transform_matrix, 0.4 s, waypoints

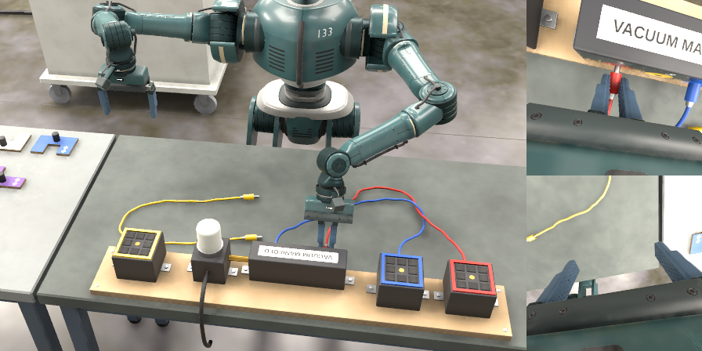R 388 -401 255, 0 0 -100, 0 -100 0, 110. L 610 111 58, 46 -1 -89, 0 -100 1, 14. Base. Camera 1657 129 1185, -75 -12 -65, -14 99 -2
right matrix: 1.000 -0.001 0.000 0.388 -0.001 -1.000 0.001 -0.401 0.000 -0.001 -1.000 0.255; gripper: 0.110
left matrix: 0.888 -0.005 0.460 0.610 -0.002 -1.000 -0.008 0.111 0.460 0.006 -0.888 0.058; gripper: 0.014
base: 0.000 0.000 0.000

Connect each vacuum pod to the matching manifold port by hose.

right matrix: 1.000 -0.001 -0.001 0.388 -0.001 -1.000 0.001 -0.401 -0.001 -0.001 -1.000 0.254
left matrix: 0.876 -0.003 0.482 0.629 0.000 -1.000 -0.008 0.110 0.482 0.007 -0.876 0.057; gripper: 0.001
